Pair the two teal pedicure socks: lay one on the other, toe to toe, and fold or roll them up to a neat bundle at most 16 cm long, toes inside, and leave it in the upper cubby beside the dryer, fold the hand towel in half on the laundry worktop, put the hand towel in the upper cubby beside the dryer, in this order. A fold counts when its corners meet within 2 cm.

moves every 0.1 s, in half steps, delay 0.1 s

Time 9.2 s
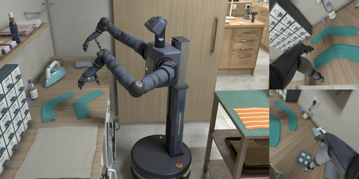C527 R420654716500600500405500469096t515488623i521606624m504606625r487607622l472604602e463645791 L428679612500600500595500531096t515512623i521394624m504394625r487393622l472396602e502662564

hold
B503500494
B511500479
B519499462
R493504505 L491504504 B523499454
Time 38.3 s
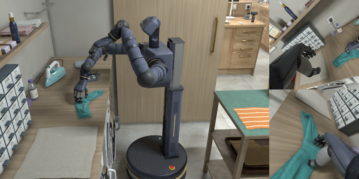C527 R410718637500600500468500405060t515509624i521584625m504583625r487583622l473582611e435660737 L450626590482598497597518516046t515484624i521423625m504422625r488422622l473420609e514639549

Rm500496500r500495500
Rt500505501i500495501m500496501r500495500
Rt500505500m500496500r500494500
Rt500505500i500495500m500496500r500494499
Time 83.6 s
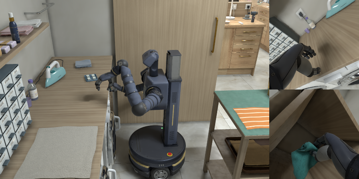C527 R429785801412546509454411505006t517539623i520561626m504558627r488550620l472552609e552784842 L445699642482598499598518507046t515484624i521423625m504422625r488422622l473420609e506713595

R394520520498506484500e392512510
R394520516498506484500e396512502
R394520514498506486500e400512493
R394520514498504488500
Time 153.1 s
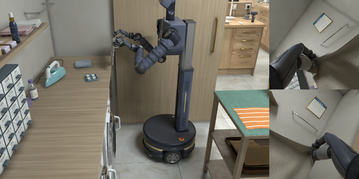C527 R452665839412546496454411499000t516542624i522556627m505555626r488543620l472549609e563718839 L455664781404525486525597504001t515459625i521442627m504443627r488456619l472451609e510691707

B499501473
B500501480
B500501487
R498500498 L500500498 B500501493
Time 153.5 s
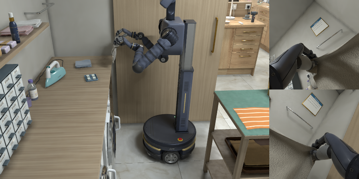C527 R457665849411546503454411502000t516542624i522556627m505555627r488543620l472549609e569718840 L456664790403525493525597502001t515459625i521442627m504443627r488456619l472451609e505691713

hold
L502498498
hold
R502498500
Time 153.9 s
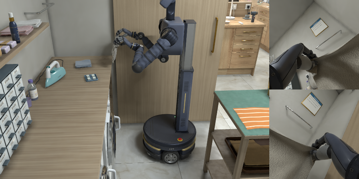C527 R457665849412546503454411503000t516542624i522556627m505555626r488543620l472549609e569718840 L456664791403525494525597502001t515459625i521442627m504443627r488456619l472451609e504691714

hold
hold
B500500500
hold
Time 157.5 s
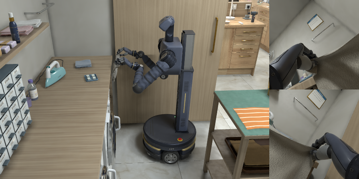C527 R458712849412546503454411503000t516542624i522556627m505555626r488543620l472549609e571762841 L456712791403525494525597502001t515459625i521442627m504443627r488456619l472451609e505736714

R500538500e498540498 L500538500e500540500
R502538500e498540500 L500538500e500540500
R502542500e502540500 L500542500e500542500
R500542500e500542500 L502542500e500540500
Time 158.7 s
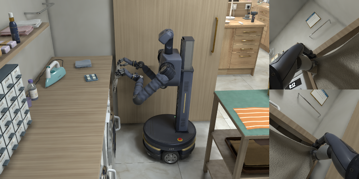C527 R458739849412546503454411503000t516542624i522556627m505555626r488543620l472549609e571790840 L456739791403525494525597502001t515459625i521442627m504443627r488456619l472451609e505763714

R500538500e498540500 L502538500e500540500
R500540500e498540500 L502540500e500540500
R500540500e500542498 L500540500e500540500
R500538500e498542498 L500538500e498540500
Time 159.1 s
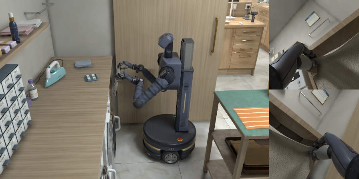C527 R458748849412546503454411503000t516542624i522556627m505555626r488543620l472549609e571798841 L456748791403525494525597502001t515459625i521442627m504443627r488456619l472451609e505772714

R500540500e500542500 L500540500e500540500
R502540500e502540500 L500540500e500542500
R502540500e500540500 L500540500e500540500
R500536500e496540498 L500536500e498538500
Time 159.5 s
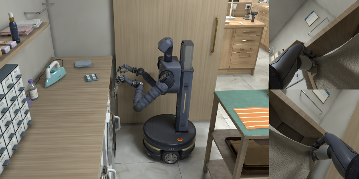C527 R458757849412546503454411503000t516542624i522556627m505555626r488543620l472549609e571807840 L456757791403525494525597502001t515459625i521442627m504443627r488456619l472451609e505781714

R500532500e492540499 L500530500e496536500
R500524500e488536499 L502524500e496532500
R500516500e492526501 L502518500e498524500
R500510500e498512500 L500512500e500512500
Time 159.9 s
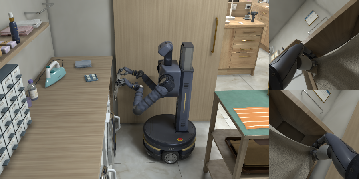C527 R458764849412547503454411503000t516542624i522556627m505555626r488543620l472549609e569816840 L456763791403525494525597502001t515459625i521442627m504443627r488456619l472451609e504789714

Re502504500
hold
R500502500
hold
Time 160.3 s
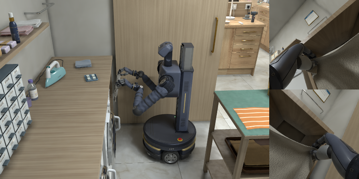C527 R458764849412546503454411503000t516542624i522556627m505555626r488543620l472549609e569818841 L456764791403525494525597502001t515459625i521442627m504443627r488456619l472451609e504791714

hold
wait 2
R502510500e500510498 L500510498e500510500
R502526500e500526498 L500526498e500526500
R500540500e502538500 L500540500e502540500
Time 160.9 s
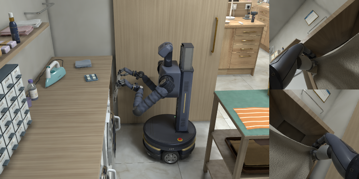C527 R458766849412547503454411503000t516542624i522556627m505555626r488543620l472549609e569818840 L456766791403525494525597502001t515459625i521442627m504443627r488456619l472451609e504791714

R498548500e506540499 L500548500e504544500
R500548500e508540499 L500548500e504544500
R500544500e504540500 L500542500e500542500
R500540500e500540500 L502538500e498540500
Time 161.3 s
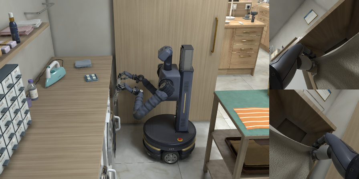C527 R458777849412546503454411503000t516542624i522556627m505555626r488543620l472549609e570827840 L456777791403525494525597502001t515459625i521442627m504443627r488456619l472451609e505801714

R500530500e492540501 L502530500e496536500
R502514500e488528499 L500516500e496524500
hold
hold
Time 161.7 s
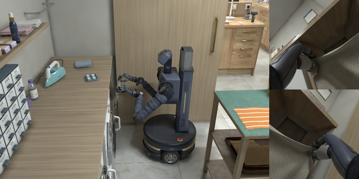C527 R458782849412547503454411503000t516542624i522556627m505555626r488543620l472549609e569835840 L456782791403525494525597502001t515459625i521442627m504443627r488456619l472451609e504808714

hold
hold
hold
hold
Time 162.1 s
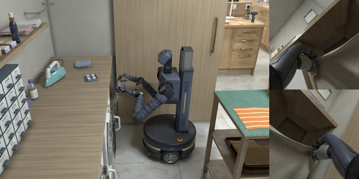C527 R458782849412547503454411503000t516542624i522556627m505555626r488543620l472549609e569835840 L456782791403525494525597502001t515459625i521442627m504443627r488456619l472451609e504808714

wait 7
R470498499500496498500e469498533 L476498498500494500500
R440496498501494494500e440492566 L452498498500488498500
R428498499501492492500e433484575 L440500500502486496500
R429496496499492494500e436478570 L442498499502486498500
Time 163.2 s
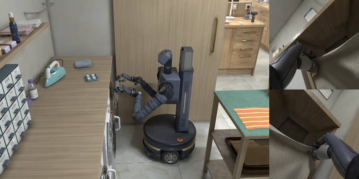C527 R449782849413549501451413501000t516542624i522557627m505555626r488543620l472549609e559833851 L449782790404526488526596503001t515459625i521442627m504443627r488456619l472451609e503807717

R429496496499494494500e434478550 L440496500500488498500
R429498496501496494500e434478526 L438498498500490498500
R429498496501496494500e437480512 L438498498500494498500
R429498496500496496500e438478504 L438498498502496496500
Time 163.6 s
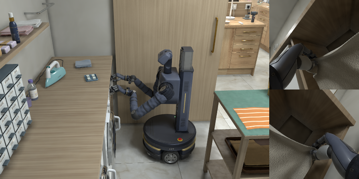C527 R435781848415553498447415498000t516542624i522556627m505555626r488543620l472549609e548830858 L438781790406528480527596506001t515459625i521442627m504443627r488456619l472451609e501804721

R429498496500498496500e440478500 L435500496502496496500
R427498497500498496500e439476496 L431498496500498496500
R425498495500498496500 L427500497500500496500
R423498495 L425498497
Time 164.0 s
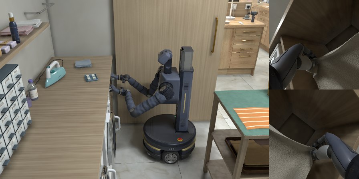C527 R419781847417556496444417497000t516542624i522556627m505555626r488543620l472549609e534824859 L423781789407531478530595507001t515459625i521442627m504443627r488456619l472451609e498800724

R423500497500500496500 L423500497502500496500
R425500497500502496500 L423498495502502496500e482470518
R427498495502502496500 L425500495502502496500e482468518
R427498495 L427498497502502496500
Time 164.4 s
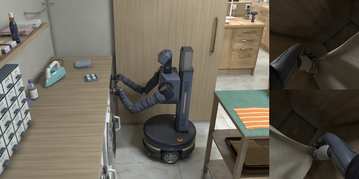C527 R401781846419559496441419497000t516542624i522556627m505555626r488543620l472549609e518815856 L404781788408534478533594508001t515459625i521442627m504443627r488456619l472451609e493793729

R431500496500500498500 L432500498500502496500e484466526
R438500498500500496500 L436500498500502496500e480454524
R443500495 L442500497502502496500e482452526
R447500495500502498500e464460497 L448500499e487454529
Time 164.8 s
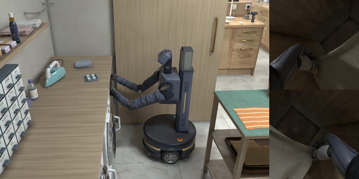C527 R387782846421561496439421497000t516542624i522556627m505555626r488543620l472549609e510809855 L390782787409536479536593508001t515459625i521442627m504443627r488456619l472451609e490787733

R449502497500502498500e466458505 L450504499500500496500e489458537
R450504501502500498500 L449504497500500496500e496462545
R456508498500500496500 L456506498502500498500e505470554
R464510497 L464510497502500498500
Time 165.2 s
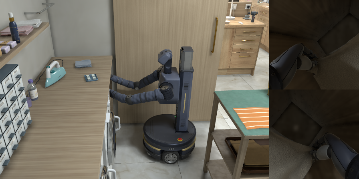C527 R376782845422563496437422497000t516542624i522556627m505555626r488543620l472549609e503799855 L379783787410539479538592508001t515459625i521442627m504443627r488456619l472451609e488777742

R480512498500500498500 L480512500500500496500
R496514500502500498500 L498514500500500496500
R518518500 L518518502
R536522501500500498500 L534522501502500498500
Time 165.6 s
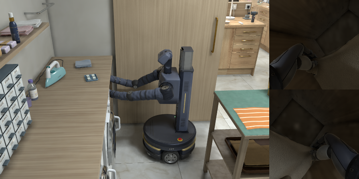C527 R371785845424564496436424497000t516542624i522556627m505555626r488543620l472549609e499795854 L374785786411541479540591509001t515459625i521442627m504443627r488456619l472451609e490775750

R542524502500500496500 L542524500e493524444
R542524502500500496500 L544524500502500498500e494516452
R542524502500500496500 L542526502501500494500e498516460
R540526502499500494500 L540526502e501518468
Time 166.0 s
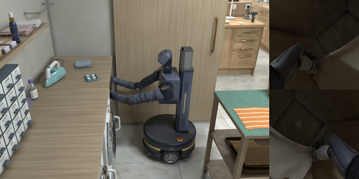C527 R379791845425566496434425497000t516542624i522556627m505555626r488543620l472549609e506804855 L382791787412542480541591510001t515459625i521442627m504443627r488456619l472451609e489780739

R540526502501500494500 L540526502499500494500e505522471
R538526502501500494500 L540528500501500492500e508528475
R536528501499500494500 L538528500501500494500e508528481
R536532501499500492500 L536532501501500494500
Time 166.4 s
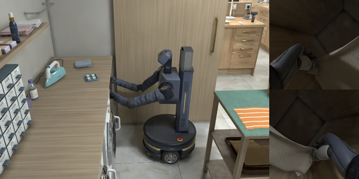C527 R389797846428570497431428497000t516542624i522556627m505555626r488543620l472549609e515812857 L392798787414548480546588511001t515459625i521443627m504443627r488456619l472451609e490786732

R534536501501500492500 L534534503501500494500
R534536501501500492500 L532534501501500494500
R532536501499500492500 L532536501501500492500
R530536503499500494500 L530536501501500492500
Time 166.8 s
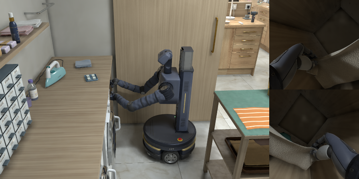C527 R397805846432574497426432497000t516542624i522556627m505555626r488543620l472549609e521817859 L400805788416552481550586511002t515459625i521443627m504443627r488456619l472451609e492792729

R530534501501500494500 L530536501501500494500
R528532501501500492500 L528532501501500494500
R526530502499500492500 L526530502501500492500
R524530502499500494500 L524528502501498492500
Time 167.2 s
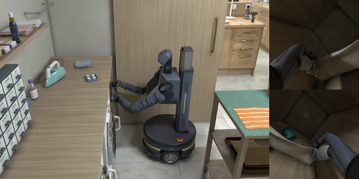C527 R403812846436577497424436496000t516542624i522556627m505555626r488543620l472549609e526820859 L406812788419556482554583512002t515460625i521443627m504443627r488456619l472451609e494795728

R524530500501500494500 L524530500501498494500e508510495
R524528500501500492500 L524528502501500494500
R522526502499500492500 L522526500501500494500
R522528502499500494500 L522528500501500494500
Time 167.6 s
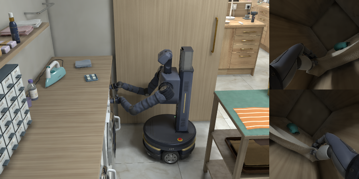C527 R409820846440580497420440496000t516541624i522556627m505555626r488543620l472549609e532823861 L412820788422560482559580513002t515460625i521443627m504443627r488456619l472451609e497799726

R520526500501500494500 L520526500501500494500
R518524500501500494500 L520524500501500494500
R518524500499500494500 L518524500501500494500
R516524501499500494500 L516522501501500494500
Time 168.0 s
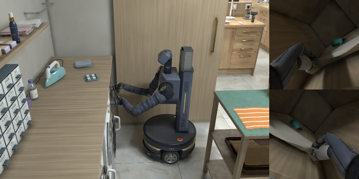C527 R413825847444583498417444496000t516541624i522556627m505555626r488543620l472549609e536824861 L417826788425564483562577514002t515460625i521443627m504443627r488456619l472451609e499802726

R510512501 L510514501
hold
L500500500
R500500500
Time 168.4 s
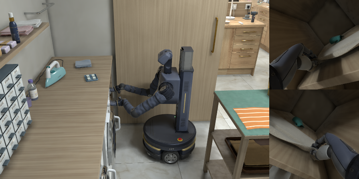C527 R415828847445584497416445496000t516541624i522556627m505555626r488543620l472549609e537825861 L418828789426566483564576514002t515460625i521443627m504443627r488456619l472451609e499803726

hold
hold
L500498500
L500498498
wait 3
Rt504535480i497476489m500488494r500502500l500502500 Lt505462479i498526488m501513493r500498501l500498500
Rt501515492i499491495m499500497r499508501l498508501 Lt502483491i499508496m500502496r499488502l499493501
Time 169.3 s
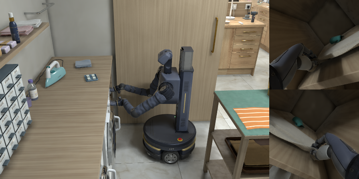C527 R415828847445584497416445496000t516541624i522556627m505555626r488543620l472549609e537825861 L418828788426566483564576514002t515460625i521443627m504443627r488456619l472451609e499802725

Rt499490500i499509499m499512499r498524502l499519501 Lt501508498i500490499m500490498r499477503l498481501
Rt499481501i498516500m499516500r498528503l500517500 Lt500518500i500487498m500487499r499475502l500480500
Rt499478501i499515498m500515500r500519501l501512499 Lt501521501i500486498m500487500r500485500l501487499
Rt499487500i500508499m500507500l501508499 Lt500513501i500492499m500494500l501493499
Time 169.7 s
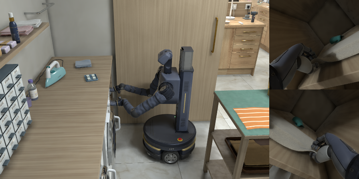C527 R415828847446584497416445496025t516529624i521568626m504568625r486569622l471567610e537825861 L418828788426566483564575514024t515471624i521433625m504432625r487431622l472431610e499802725

Rt500497500i500501499m500501500r501501499 Lt500503500i500498500l501496499
hold
Ll500499500
hold
hold
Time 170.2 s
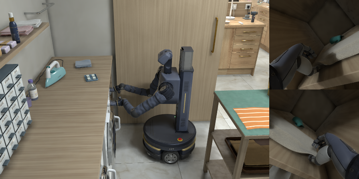C527 R415828847446584497416445496035t515522624i521572625m504572625r487572622l472574609e537825861 L418828788426566483564575514034t515478624i521429625m504428625r488429621l473426609e499803725

R508490499 L508488501
R516478501 L516478503500500502500
R522472502500500502500 L522474502e495494490
R526472500500498502500 L526474502500500502500
